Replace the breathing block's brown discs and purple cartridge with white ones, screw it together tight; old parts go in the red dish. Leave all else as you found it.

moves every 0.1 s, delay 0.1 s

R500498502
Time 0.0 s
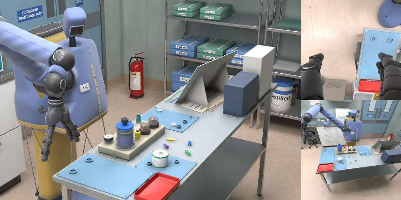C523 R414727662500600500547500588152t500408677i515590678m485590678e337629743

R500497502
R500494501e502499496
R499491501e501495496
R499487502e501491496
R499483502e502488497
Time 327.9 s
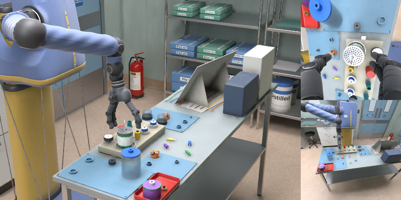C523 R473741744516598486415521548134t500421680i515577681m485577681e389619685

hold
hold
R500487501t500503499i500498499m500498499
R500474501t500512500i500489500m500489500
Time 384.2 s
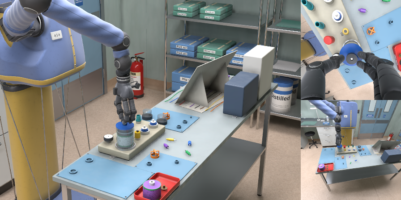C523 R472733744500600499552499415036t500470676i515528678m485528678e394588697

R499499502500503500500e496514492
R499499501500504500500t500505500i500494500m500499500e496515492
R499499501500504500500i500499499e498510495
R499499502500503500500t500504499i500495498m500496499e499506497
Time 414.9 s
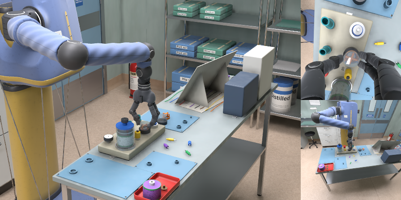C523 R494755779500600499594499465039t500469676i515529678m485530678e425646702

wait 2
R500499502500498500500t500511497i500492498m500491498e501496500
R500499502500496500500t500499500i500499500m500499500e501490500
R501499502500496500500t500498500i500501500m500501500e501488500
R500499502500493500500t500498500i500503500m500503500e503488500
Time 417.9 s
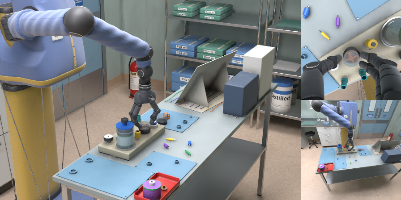C523 R495756779500600499415500447050t500463677i515535678m485536678e431614712

R499498501500449500500
R499498501500449500500
R499498502500449500500e503487507
R498499502500458500500
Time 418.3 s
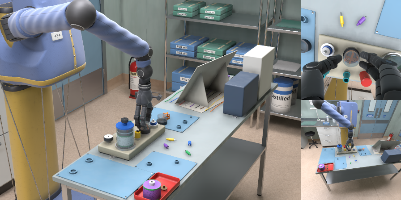C523 R495755779500600499472499404050t500463677i515535678m485536678e433608715

R499499502500477500500
hold
hold
hold
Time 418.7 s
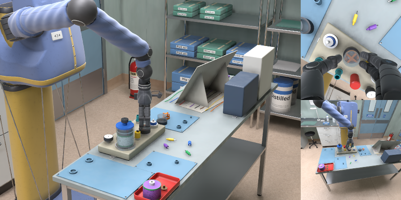C523 R494756779500600499502499400050t500463677i515535678m485536678e434605717

R500498501500502500500t500505500i500495500m500495500
R500498501500503500500
R499499501500503500500t500505500
R499499502500503500500t500500501i500495500m500495500
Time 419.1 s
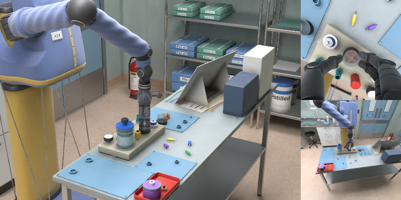C523 R495755779500600499499499400043t500466677i515532678m485532678e433605717

R500499502500503500500t500499500i500501500m500499500
R500499501500507500500t500508498i500495499m500495499
R500499502500523500500t500517495i500489497m500489497e499506497
R500499501500540500500t500523492i500483495m500483495
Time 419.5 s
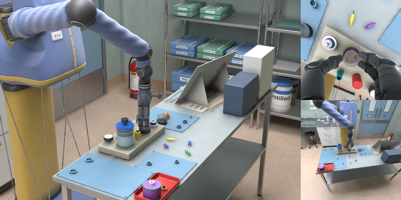C523 R495755779500600500490500401042t500467677i515531678m485531678e433605716

R500499501499549500500
R500499501499550500500t500521493i500483495m500483495
R500499501500551500500e496517491
R500499500500551500500
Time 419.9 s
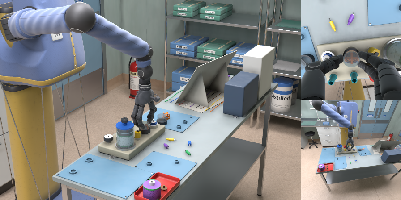C523 R495756779500600499429500429039t500469676i515530678m485531678e432611713

R500499500500551500500
R500499501499551500500e496518491
R500499501500551500500
R499499501500551500500e496515493
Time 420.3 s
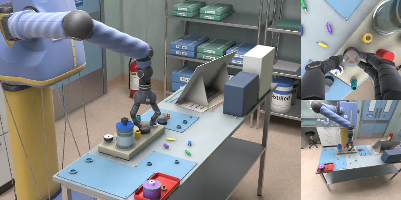C523 R495756778500600499400500495039t500469676i515530678m485530678e430618710

R499499501500551500500
R499499501499551500500
R499499501499551500500e497514495
R499499501500550500500
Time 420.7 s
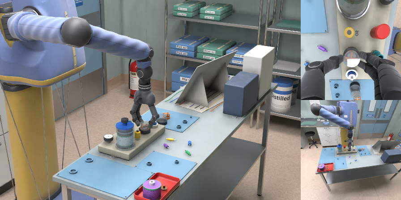C523 R495756778501600499423501564039t500469676i515530678m485530678e429624707

R499499501500550500500
R499499501500551500500e497513496
R499499501500551500500
R499499502500551500500
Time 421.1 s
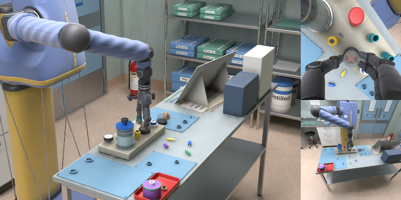C523 R495756778501600499485501599039t500469676i515530678m485530678e427629705

R499499502500551500500e497515496
R499499502500551500500
R499499502500551500500
R499499502500551500500e497512497
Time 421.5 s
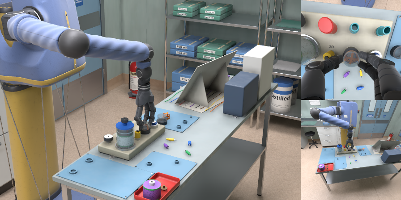C523 R494756778501600499555500584039t500469676i515530678m485530678e426634703

R499499502500551501500
R500499502500551501500
R500499502500551500500e497512497
R500499503499551500500
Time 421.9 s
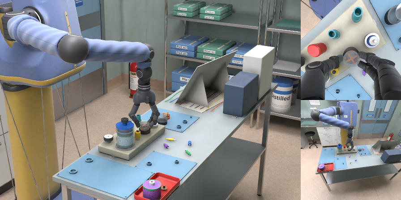C523 R494756778500600500597500525039t500469676i515530678m485530678e425639702

R500499503499550500500
R500499502500536500500
R500498502500517500500
hold
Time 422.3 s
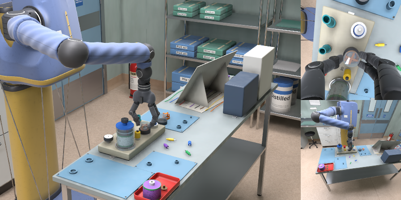C523 R494756778500600499594500467039t500469676i515530678m485530678e425644702

hold
R500498501500498500500t500519494i500485496m500485496
R500499501500497500500t500509498i500493499m500493499e501488501
R500499501500497500500t500499500i500501500m500501500e503481503
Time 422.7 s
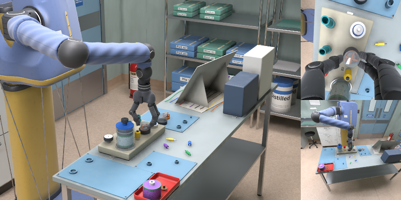C523 R494756778500600499594500467039t500469676i515530678m485530678e425644702

R500498502500494500500t500498500i500502500m500502500e502483502
R499499501500478500500t500498500i500503500m500503500
R499499501500461500500t500497500i500503500m500503500e500490500
R500499501500452500500m500503500
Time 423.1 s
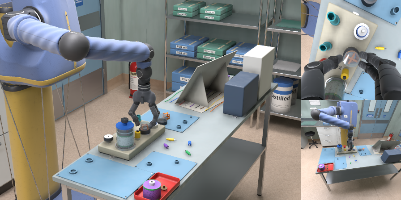C523 R494756778500600499599500488044t500466677i515533678m485533678e426637703

R500498501500451500500i500502500m500502500e502488503
R499499500500450500500
R500498500500449500500
R500498500500449500500t500499500i500501500e502488503
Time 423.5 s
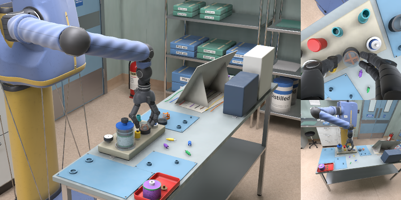C523 R494756778500600499583500556049t500464677i515535678m485535678e427632704

R500500501500449500500
R500498501500449500500e501487502
R500498501500448500500
R501498502500449500500
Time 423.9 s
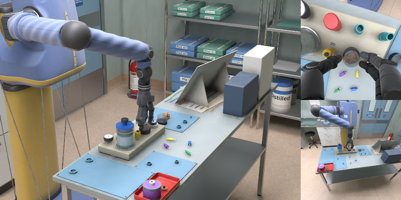C523 R494756778500600499523501597050t500463677i515535678m485535678e428627706

R500499501500452500500
R500499501500454500500
R500499502500452500500
R500499502500450500500
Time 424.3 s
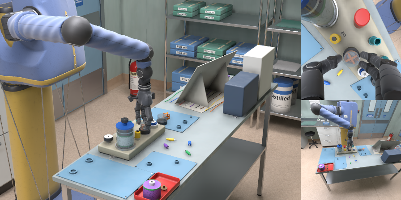C523 R495756778500600499455501589050t500463677i515535678m485535678e429623707

R501498502500449500500
R500498502500449500500e503486506
R500499502500449500500
R500498502500448499500
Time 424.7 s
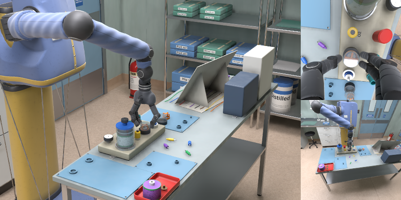C523 R495756778500600499407500536050t500463677i515535678m485535678e430618710

R499498502500448500500e503487506
R499499502500448500500
R500499502500449500500e504485508
R499499502500449500500
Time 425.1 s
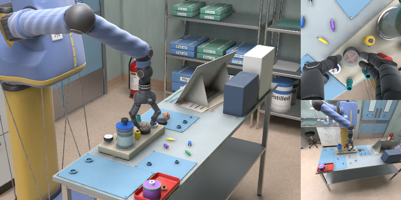C523 R495756779500600499407500463050t500463677i515535678m485535678e432612713

R499498502500449500500
R499498502500448500500e504486509
R499499502501448500500
R499498502501448500500e504485510
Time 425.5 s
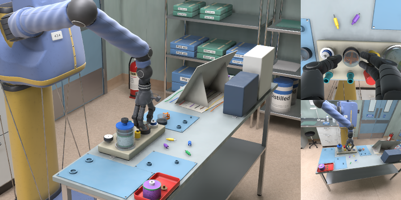C523 R495756779500600499456499410050t500463677i515535678m485535678e434605717

R498499501500455500500
R499498501500473500500
R499499501500491500500
hold
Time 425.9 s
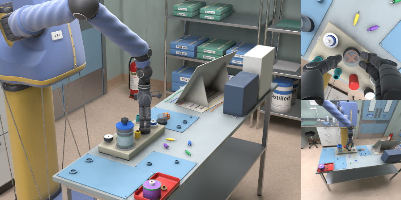C523 R494756779500600499507499400050t500463677i515535678m485535678e435600721

hold
hold
R500499502500501500500t500502500i500499500m500498500e499506497
R500499502500502500500t500505500i500495500m500495500e498510494
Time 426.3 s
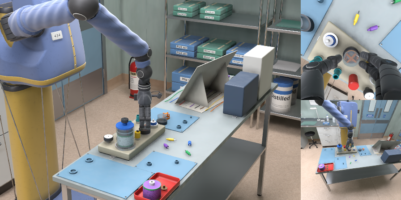C523 R494756779500600499506499400050t500463677i515535678m485535678e435600721

R500499501500503500500e498510494
R500498501500504500500t500505500i500495500m500495500e499506496
R499498501499504500500t500501500i500495500m500495500e500504498
R499498502499506500500t500504499i500497499m500497499e500504498
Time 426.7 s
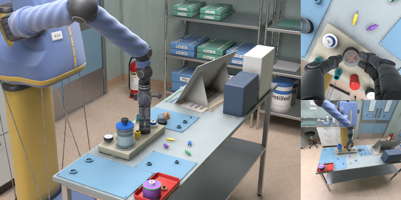C523 R494756779500600500502500400043t500466677i515532678m485531678e434602719

R500499502500522500500t500513497i500492498m500492498
R500499502500540500500t500521493i500486496m500487496
R500499501500550500500t500522492i500484495m500484495e496516490
R500499501500551500500t500522492i500482495m500483495
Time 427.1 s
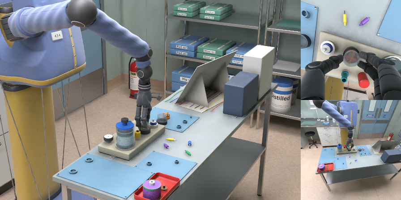C523 R495756779500600499463500407040t500468676i515531678m485530678e433605717

R500499501499551500500
R499499501499551500500
R499498500500551500500e495516491
R499499500500551500500
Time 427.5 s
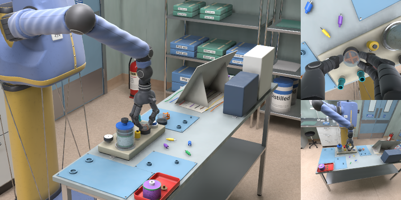C523 R495756779500600499410500455039t500469676i515530678m485529678e432612713

R499499501500552500500
R499498501500552500500e496518492
R499499501500551500500
R499499501499551500500e497515494
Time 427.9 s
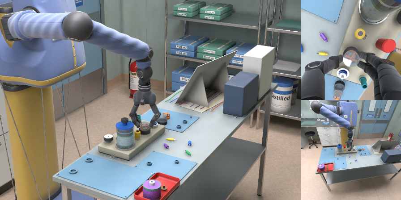C523 R495756778501600500404501528039t500468676i515530678m485529678e430618709

R499498501499551500500
R499498501500551501500e497515495
R499499501500551500500
R499499501500552500500e496514494
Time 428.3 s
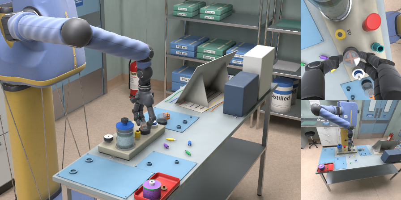C523 R495756778500600499447501585039t500468676i515530678m485529678e429624707

R498498502500552500500
R499499502500551500500
R499499502500551500500e496514495
R499499502500551500500
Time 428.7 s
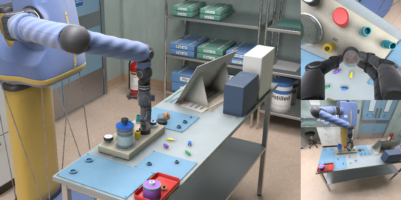C523 R494757778501600499518500598039t500468676i515530678m485529678e427630705

R499499502500551501500
R499498502500551501500e497513496
R499499502500552500500
R499499503499551500500e498511497
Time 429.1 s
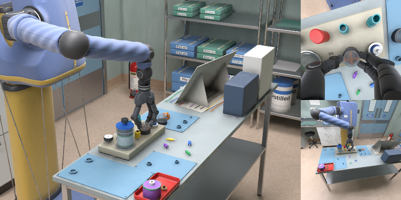C523 R494757778500600500580500560039t500468676i515530678m485529678e426635703

R499498503499551500500
R500499503500551500500
R500499502500551500500e497512497
R500498502500537500500
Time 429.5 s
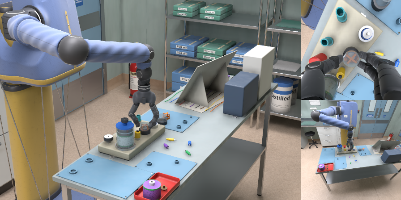C523 R494757778501600499600499491039t500468676i515530678m485529678e425640702

R500498502500517500500
hold
hold
R500498502500498500500t500514496i500489497m500489497e501495502
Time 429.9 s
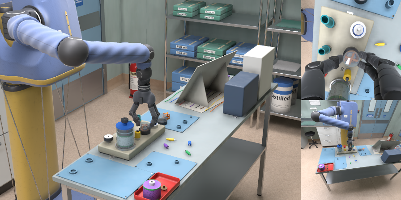C523 R494757778501600499595499467039t500468676i515530678m485529678e425642702

R500498502500497500500t500503499i500497499m500497499e501490501
R500498502500497500500t500499500i500501500m500501500e501488501
R500498502500494500500t500498500i500502500m500502500e501488501
R500499501500478500500t500497500i500503500m500504500
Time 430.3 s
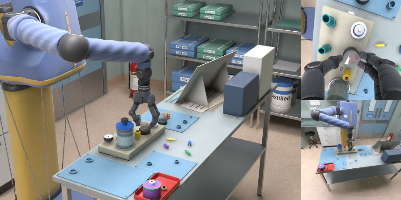C523 R494757778501600499596499471042t500466676i515531678m485530678e426638703

R499499501500460500500t500497500i500503500e502489503
R499499500500451500500i500503500m500503500
R500498501500450500500
R500498500500450500500m500502500e502489503
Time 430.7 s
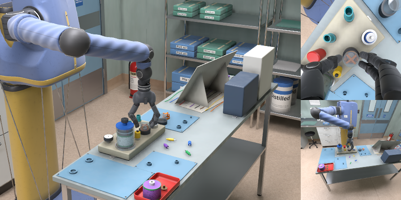C523 R494757778500600500597500526049t500463676i515535678m485534678e427633704

R500498500500450500500i500501500
R500499501500450500500e502488503
R500499501500450500500
R500498501500450500500e504487506
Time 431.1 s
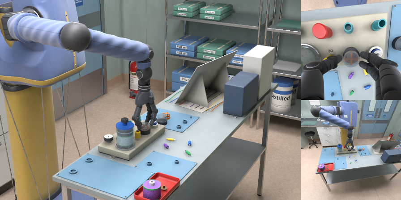C523 R494757778500600500555500583050t500463676i515535678m485536678e428628705

R500499501500452500500
R500499502500453499500e501498502
R500498501500452499500
R499499501500451500500
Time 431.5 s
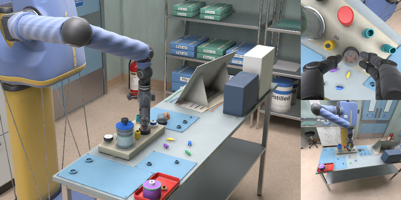C523 R495757778501600499489501599050t500463676i515536678m485536678e429624707

R500498501500450500500
R500499502500450500500e505487507
R501498502500450500500
R500499503500450500500
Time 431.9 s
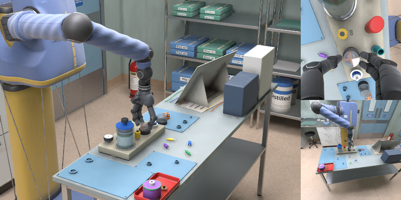C523 R495757778500600499426500567050t500463676i515536678m485536678e430620709

R500499502500450500500e503487506
R500498501500450499500
R499498501500450499500
R499498502500449500500e504486508
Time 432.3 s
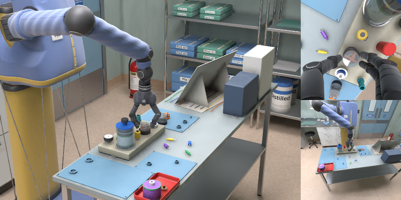C523 R495757778500600499400500502050t500463676i515536678m485536678e432613712

R499499502500448500500
R500498503500447500500e506484511
R499499503500447500500
R499498502500447500500e505484511
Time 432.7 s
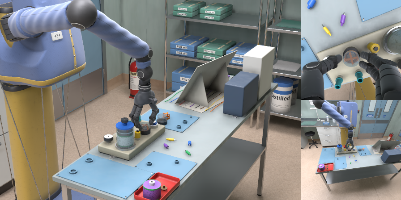C523 R495757779500600499426500433050t500463676i515536678m485536678e433607716

R499499501500448500500
R499498501500448500500
R498499501500448500500e504485511
R499498502501460500500
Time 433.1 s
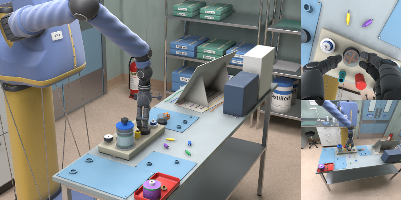C523 R495757779500600499492499400050t500463676i515536678m485536678e436600721

R499499502500481500500
R500498501500495500500
hold
hold
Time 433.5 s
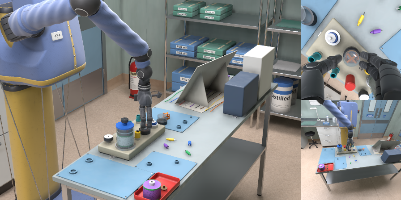C523 R494756779500600499519499402050t500463676i515536678m485536678e437596724

R499499501500501500500t500501500i500499500m500499500
R500499502500502500500t500505500i500495500m500495500e499507495
R500499502500503500500e498511492
R500499501500503500500t500505500i500495500m500495500e497514490
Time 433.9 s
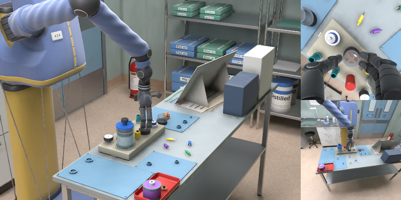C523 R494757779500600500517500401046t500466676i515533678m485534678e436597723

R499499501500503500500t500500501i500499500m500499500e496515489
R499499502500503500500t500508498i500494499m500495499e496514490
R499499502499506500500t500516495i500488497m500489497e496519488
R500499502499521500500t500522492i500483495m500484495e494525484
